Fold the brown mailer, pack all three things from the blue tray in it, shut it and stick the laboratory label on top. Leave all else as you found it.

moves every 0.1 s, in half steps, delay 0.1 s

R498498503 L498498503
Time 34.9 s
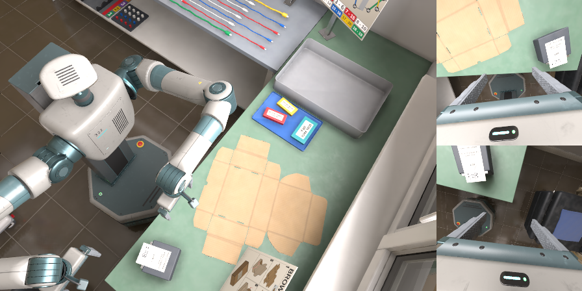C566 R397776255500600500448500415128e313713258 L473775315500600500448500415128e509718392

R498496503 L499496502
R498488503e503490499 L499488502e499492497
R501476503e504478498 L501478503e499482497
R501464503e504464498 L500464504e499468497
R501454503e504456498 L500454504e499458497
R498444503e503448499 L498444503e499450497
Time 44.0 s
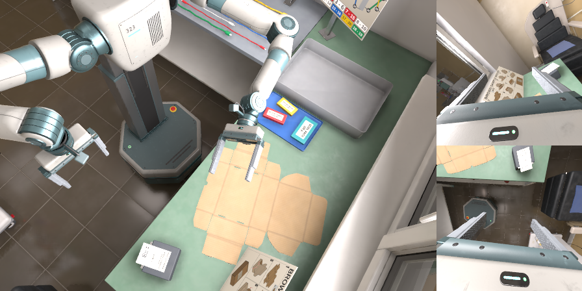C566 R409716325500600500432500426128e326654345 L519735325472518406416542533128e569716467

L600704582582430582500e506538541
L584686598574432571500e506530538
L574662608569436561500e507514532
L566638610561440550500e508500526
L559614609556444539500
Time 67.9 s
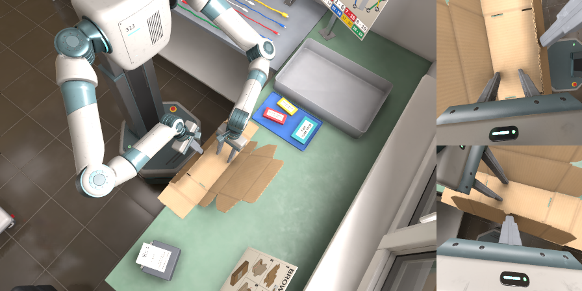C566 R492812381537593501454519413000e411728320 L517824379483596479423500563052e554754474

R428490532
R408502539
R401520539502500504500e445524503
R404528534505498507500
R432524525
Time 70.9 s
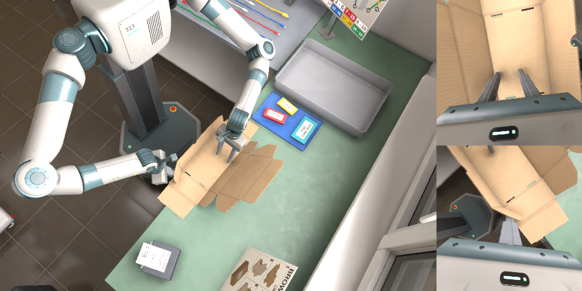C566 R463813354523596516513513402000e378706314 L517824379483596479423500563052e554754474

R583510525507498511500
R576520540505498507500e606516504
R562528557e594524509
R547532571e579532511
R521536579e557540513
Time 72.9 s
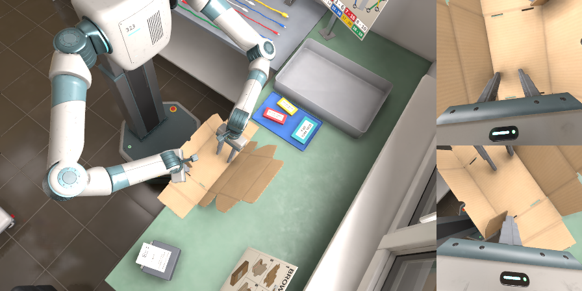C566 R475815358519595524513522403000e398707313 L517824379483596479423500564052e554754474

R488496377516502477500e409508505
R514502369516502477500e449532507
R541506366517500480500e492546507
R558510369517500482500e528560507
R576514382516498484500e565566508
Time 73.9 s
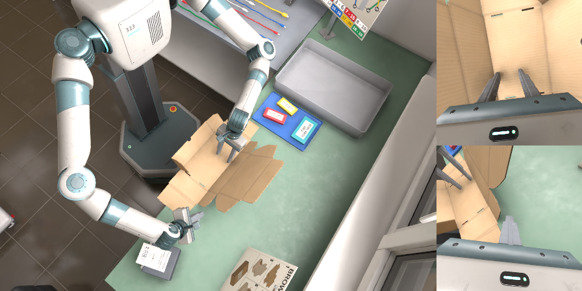C566 R495820312541579545520540411000e399724317 L517824379483596479423500564052e554754474

R548506542514500485500
R528498547512500488500
R498480547502502492500e463492492
R470462547496504495500e428462481
R453456553487504499500e409440477
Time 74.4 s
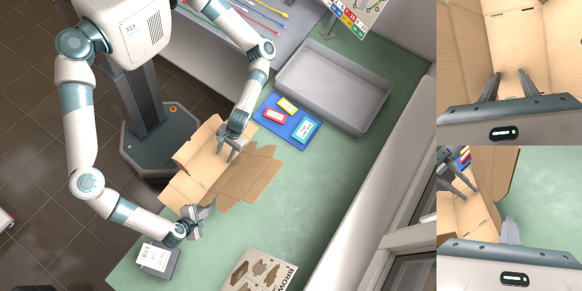C566 R502819320548572551524545414000e404731320 L517824379483596479423500564052e554754474

R451458564480504502500e420430479
R459470574472504509500e452416479
R474478580466506515500
R491488583466504519500
R503496583469504521500e573416489
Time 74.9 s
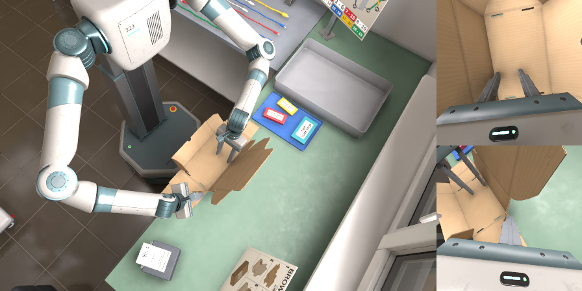C566 R493813333545583534518528406000e389714314 L517824379483596479423500564052e555754474

R517508577472502521500e589456499
R530520571476502518500e594492506
R548530560478502517500e606512513
R560538549481504517500e620520521
R566540529486502513500
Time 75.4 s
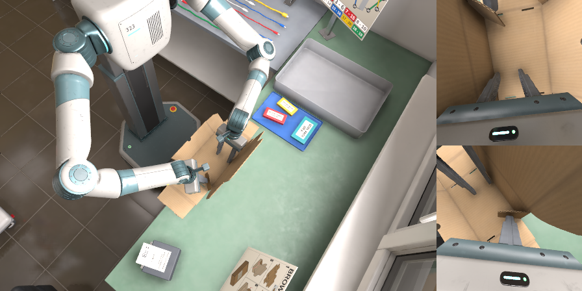C566 R498816349534593516514512402000e406705314 L517824379483596479423500564052e554754474

R563540511490502508500
R535522500
R500498496501500503500
R467474485503498502500
R441456470508498502500
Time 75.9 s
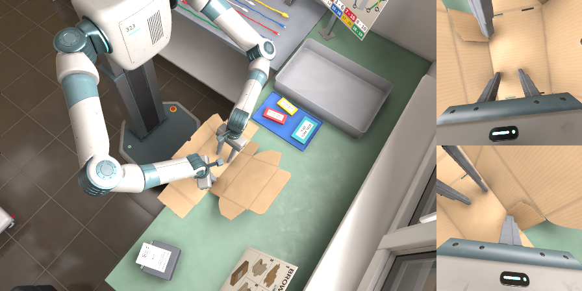C566 R506821351529595511512508401000e422708318 L517824379483596479423500564052e554754474

R429452451509498501500
R429458435510500499500e413470482
R447470444507500500500
R471484467
hold
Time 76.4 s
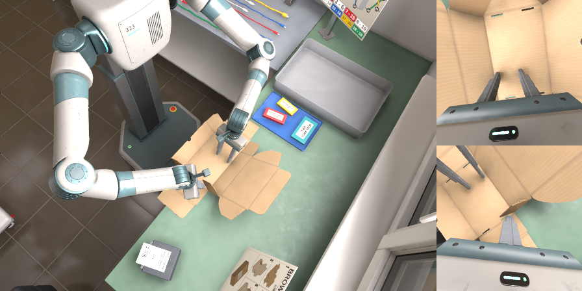C566 R494813341529595516513513402000e406702314 L517824379483596479423500564052e554754474

R498498499
hold
hold
R469484521503494506500 L499498509
R445472547505488512500 L507478516497500501460
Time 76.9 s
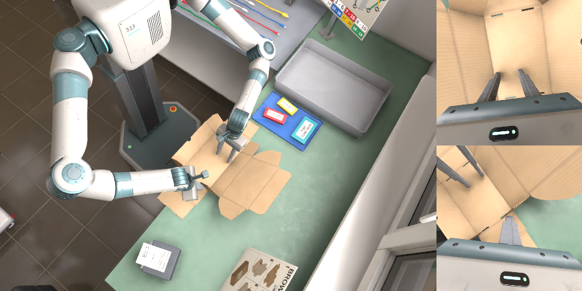C566 R492812339528595517513513402000e404701313 L517824379483596479423500564052e554754474

R456466576505486515500 L529464542493498505460
R488474595503488511500e544482505 L556454567486498508468
R533496607495492504500e588496512 L580462593480498511500
R560522604487494499540 L595470599475498515500
R569558589479498492540 L601480596471498518500
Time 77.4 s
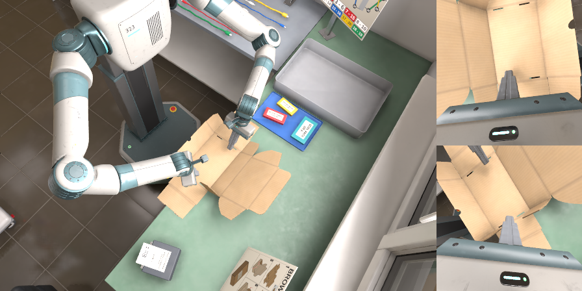C566 R489808356520596519520515403000e407697314 L526817391479593471422502563000e561751489

R563584567473502487540 L607486586469498521500
R544584544479502488515 L608494565468498523500
R524570526489502491500 L612502538465498524500
R510548511 L612514498465500524500
R502534504 L608524461468500523500
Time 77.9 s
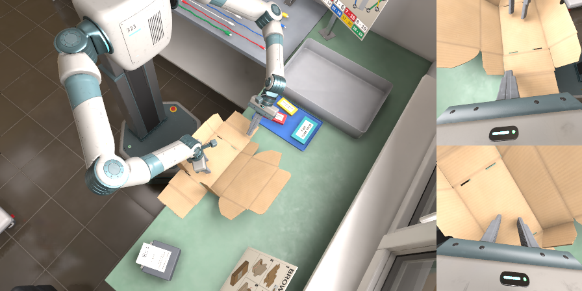C566 R499823367526596506520501402045e425710319 L549816406465580450421504561000e564748521

R500520500 L589528434471500522500
L568528424476500518500
L527524426483500513500
L492514435489500507500
L465502457495500501500
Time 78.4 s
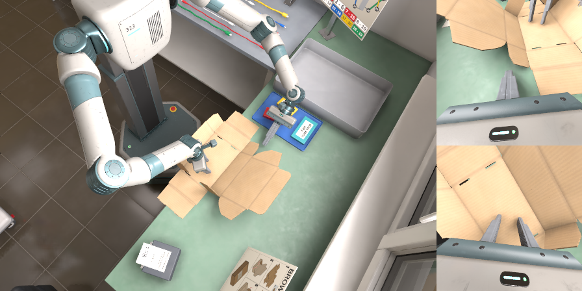C566 R499824368526596505520500402045e426712320 L565821393455563437421504561000e559756511

L456488481498498496500
L448474506503496490500e513480538
L441464526509496484500
L431460534515496479500
L424460532518496473500
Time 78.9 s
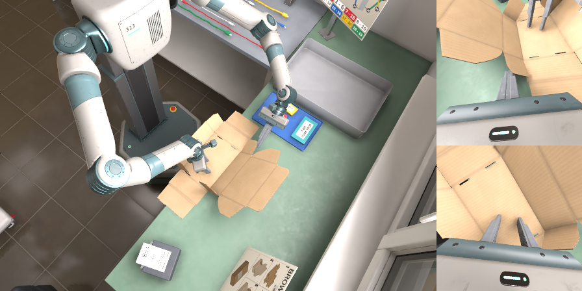C566 R499824368526596505520500402045e426712320 L556818391459566437420507559000e560756513

R500520500 L418466522524496467500
L418474510527494465500
L418488494529494466500
L421498481530494469500
L428510465528494472500
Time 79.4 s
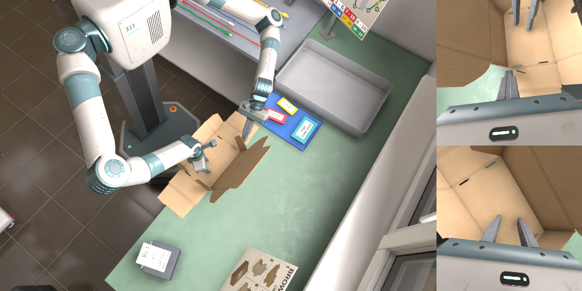C566 R499824368526596505520500402045e426712320 L538812394480585451420515558000e564748513

L435520453525496477500
L452530440523498481500
L468538432521498484500
L489542431516498488500
L504538442510498492500
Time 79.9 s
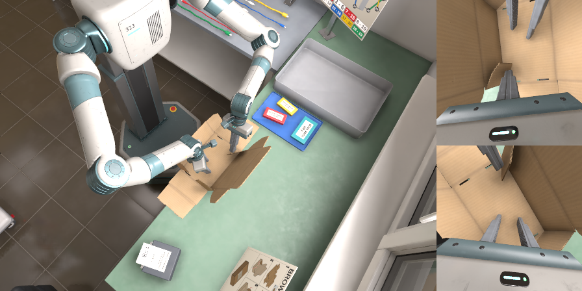C566 R499824368526596505520500402045e426712320 L527818383495594466421517559000e560752488

L510518471505500496500
L508492507502500501500
L512468544501502505500
L521454568499502509500
L537454579498502511500
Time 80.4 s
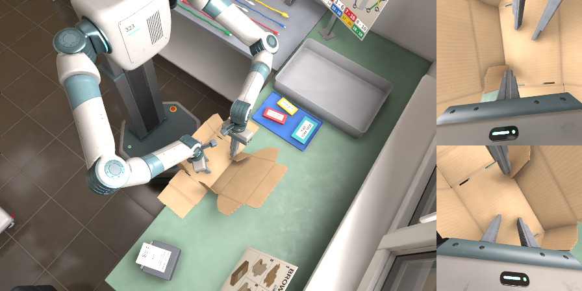C566 R499824368527596506520500402045e426712320 L528818382496595470421515560000e558752481

L550460578498500511500
L542474555
hold
hold
hold
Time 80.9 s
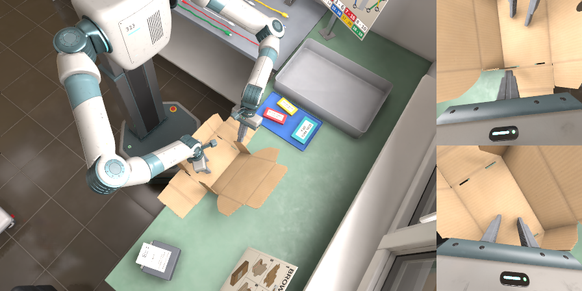C566 R499824368526596505520500402045e426712320 L535812394490594469421512560000e564747496

hold
hold
hold
L500502500
hold
hold
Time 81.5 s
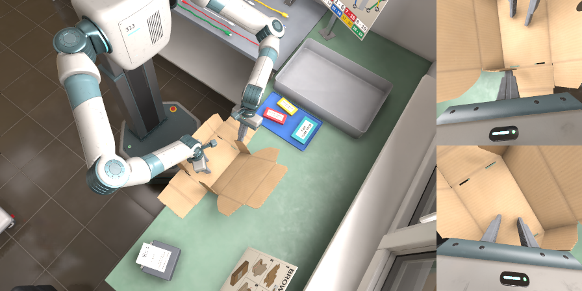C566 R499824368526596505520500402045e426712320 L535812394490595469421512560000e565747497

L489502547499502502500
L478504594498502503500
L471504633
L466504642498500503500
L457504637496500502500
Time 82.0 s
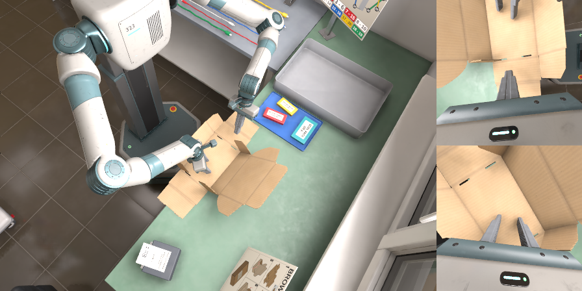C566 R499824368526596505520500402045e426712320 L532813409489594468421512560000e565747508

L448508629496500502500
L431512617494500499500
L415516606492500493500
L405518588492498490500
L403520566493498489500
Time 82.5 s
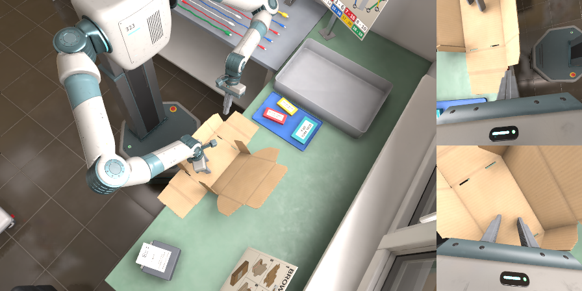C566 R499824368526596505520500402045e426712320 L518815435491593463421516559000e561747534

L413522530494498490500
L429524495496498491500e465564465
L445524459
L461522440502498497500
L489508440505500499500
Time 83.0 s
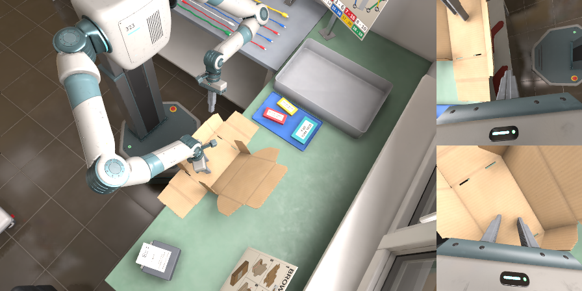C566 R499824368526596505520500402045e426712320 L502820437498592460422523558000e553760534

L517490452509500501500
L544472463511502504500
L560464468512502507500
L564466461516502509500
L558472448516502512500
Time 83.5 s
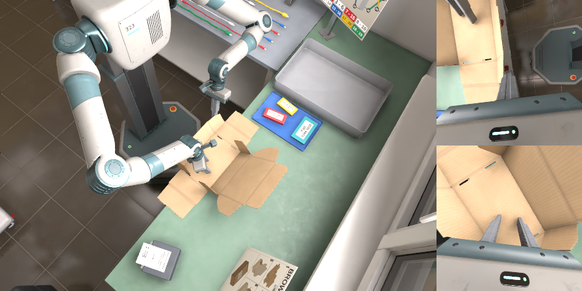C566 R499824368526596505520500402045e426712320 L508817427496594467422517560000e556760521

L545478434516502512500
L534486422515502514500
L514496416514502513500
L499506414510502511500
L481516417
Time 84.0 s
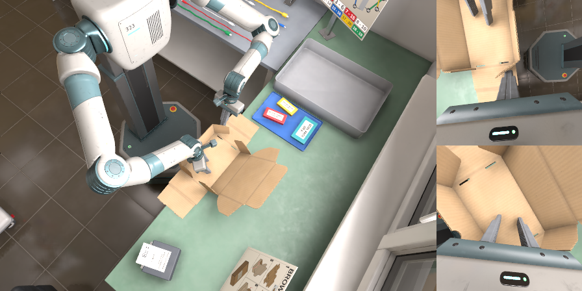C566 R499824368526596505520500402045e426712320 L516814415487596477422504562000e561753506

L465524424
L444532442500500500500
L432534458
L428534481
L435530497
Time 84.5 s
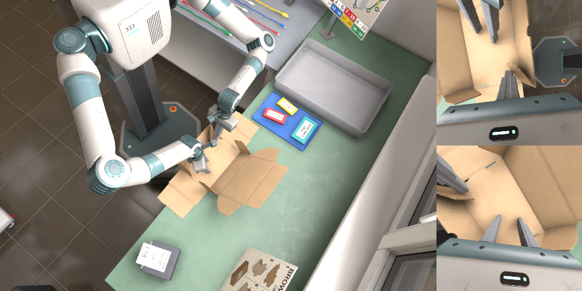C566 R499824368526596505520500402045e426712320 L506819399484597480422500563000e556758489

L467512504
L508494507499500502500
L542476515498500503500
L568462526495500504500
L575456546494500503500
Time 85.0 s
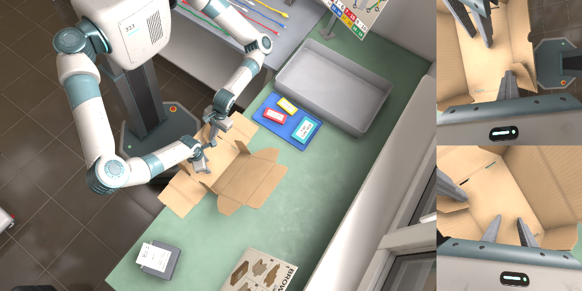C566 R499824368527596506520500402045e426712320 L505820400484596479422500562000e554761488

L573454561493500500540
L565440563493498489540
L555424553495496476540
L541402517501496466540
L531394483507496465540
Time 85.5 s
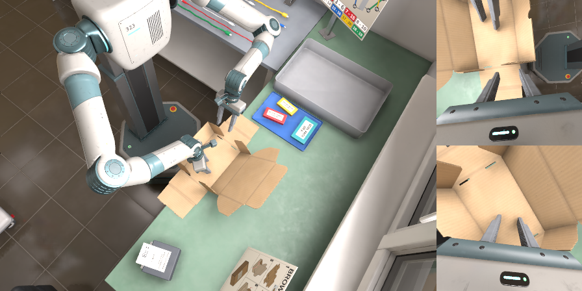C566 R499824368526596505520500402045e426712320 L518807412491596474421509561070e562752504

L519418472508496475540
L509454480506498485531
hold
hold
hold
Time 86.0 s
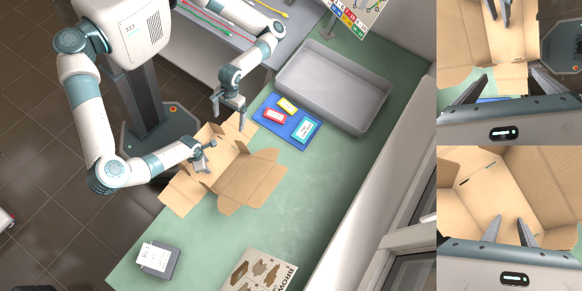C566 R499824368527596505520500402045e426712320 L522794409505597478422518560126e565745492

hold
hold
hold
L499500497
hold
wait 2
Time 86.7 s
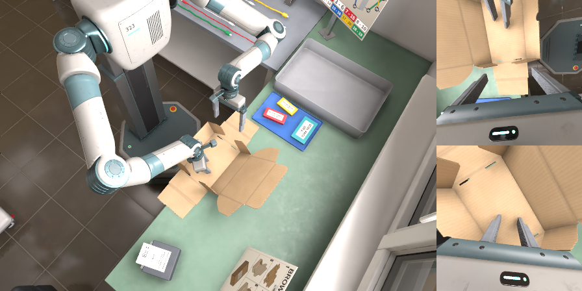C566 R499824368527596505520500402045e426712320 L522794408505597478422518560126e565745492

L493512480507500495500
L488522461512500491500
L487532458512500491500
L495534469507500492500
L509530480503500495500
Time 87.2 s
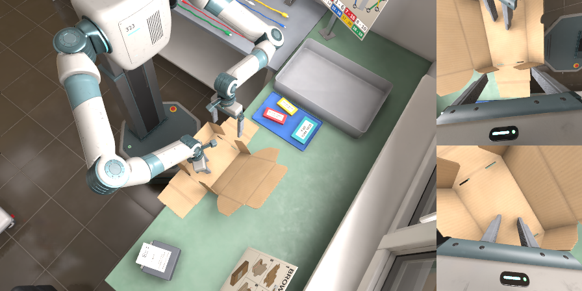C566 R499824368527596506520500402045e426712320 L520798403509598484423517561126e562746483

L521522480499500495500
L530514476495500493500
L533516475493500492500
L533520475493500492500
L528524479e502500504
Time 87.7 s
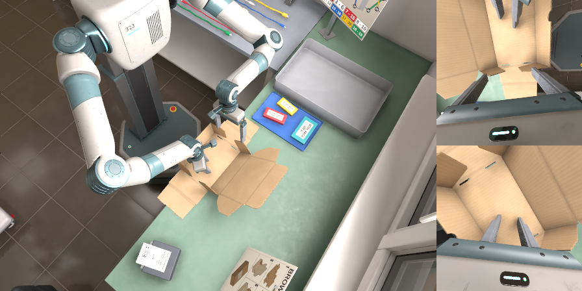C566 R499824368527596505520500402045e426712320 L524801398512598483424520561126e561746480

L520528486502500501500
L508530493507500508500
L496528502507500508500
L488524509502500504484
L479522513498500499500
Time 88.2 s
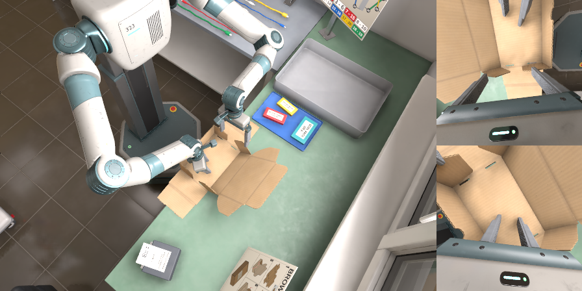C566 R499824368526596505520500402045e426712320 L528804395509599486423516562125e562745479

L474520513498500496471
L471520513500500500500
L471522511504500505481
R500518500 L466526510511500513500
R500514500 L469524505515500518485
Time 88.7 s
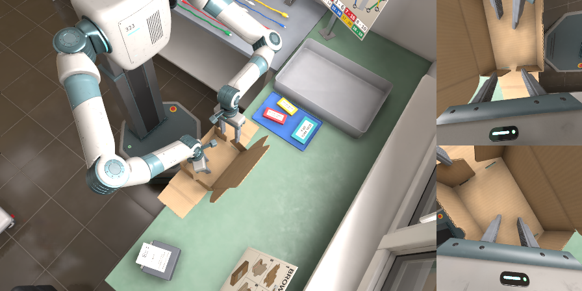C566 R499824368527596505520500402045e426712320 L524805397509599486423516562069e561747479

R498496499 L471528506518500520500
R496470500503502499460e492474493 L479524504517500519497
R483432497510510499460 L485524505
R466396494518520497469 L492522507
R449380489525530496500
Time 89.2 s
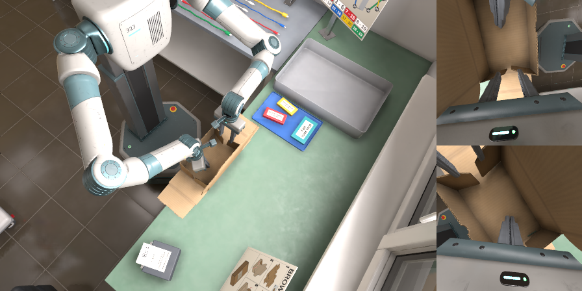C566 R498818367527596508517503401001e424709319 L519807396497600495422501563048e559748475

R437382482531536495500
R424404467535540495500e346450478
R412432456540544495500e329468488
R401464440542546495500e318492503 L499520506502500501500
R393488429543548493500e310508516
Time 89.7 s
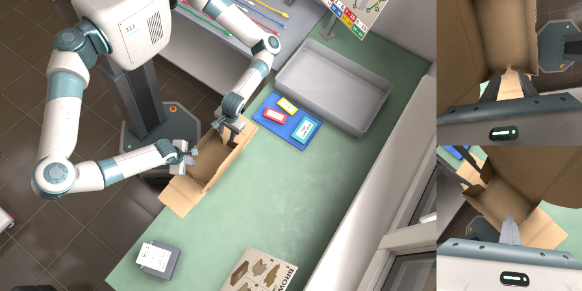C566 R485798361533592520493524403000e395697313 L519807396496600495422500563048e559748475

R390510422541544494500
R394526420538540494500
R401546419533532496500
R407564421527524497500
R412578421522518499500
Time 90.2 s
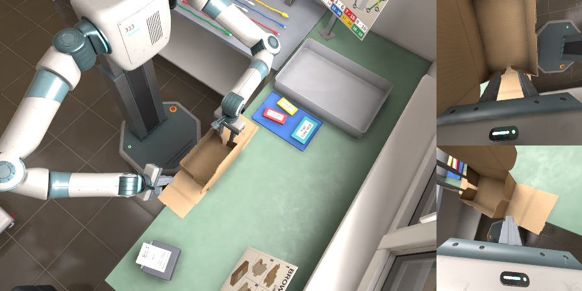C566 R460802343546582535465553423000e359701317 L519807396496600495422500563048e559748475

R415584423518514497500
R417588424517512498500
R423592430515512497500e494550510
R446596450513510498500e517554503
R478598478508506498500e536560498
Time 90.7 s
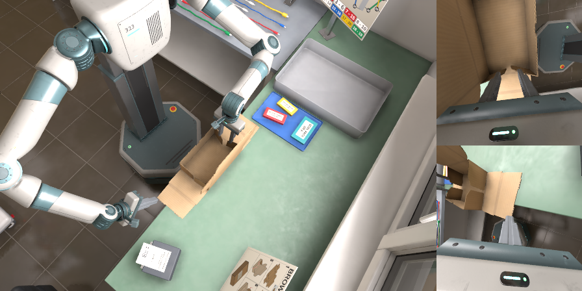C566 R443820326550576541458563435000e350712322 L519807396496600495422500563048e559748475

R522580522
R550556553
R549528552
hold
hold
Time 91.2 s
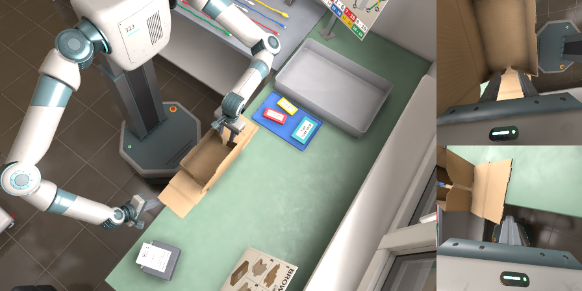C566 R447834331552574543457566438000e357721321 L519807396496600495422500563048e559748475

hold
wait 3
R502498504
hold
hold
hold
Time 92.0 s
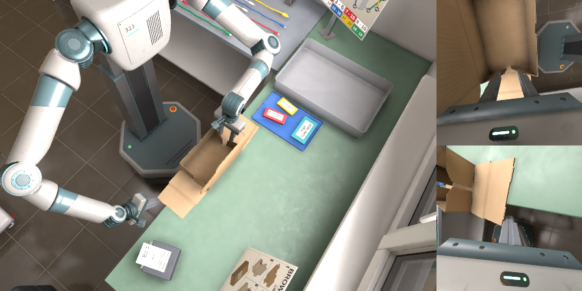C566 R448834331552574542457565438000e358722321 L519807396496600495422500563048e559748475

R502474504 L501520510503500502500
R503448506500502500500 L499520509505500503500
R507428508e479454497 L499522509507500504500
R511422513e481452496 L498522511507500504496
R519416518e483454497
R527410525503498499500e488458497 L501520510503500502500
